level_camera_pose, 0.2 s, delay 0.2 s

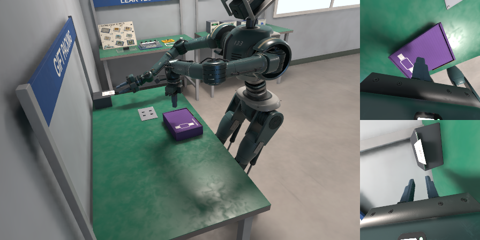R -432 608 1392, -92 27 -28, 27 96 5, 28. L -62 575 1080, -3 100 -1, 40 2 91, 0. Base. Camera 718, -3 53 85, 100 6 0
R392652598408527472527596505028 L485644520497600499540502591000 B500500500

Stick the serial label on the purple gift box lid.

R390658609404525493525596509028
